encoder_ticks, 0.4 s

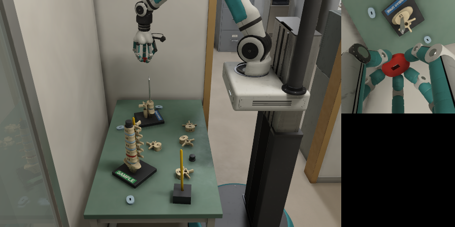R joints 29 25 101 -1 50 -48, 543 -275 1100, 6 -5 -100, 94 33 4, 25, tips 0 -28 147, 28 -10 146, 10 14 146, -10 13 146, -27 -9 146. Torso joints 788. Base. Camera 396 1250 1679, 1 -86 -51, -100 -1 0
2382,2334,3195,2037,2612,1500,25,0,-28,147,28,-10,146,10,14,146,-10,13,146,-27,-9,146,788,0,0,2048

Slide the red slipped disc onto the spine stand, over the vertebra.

2377,2328,3210,2043,2649,1495,11,0,-20,143,17,-7,142,7,5,141,-7,4,141,-17,-7,142,788,0,0,2048
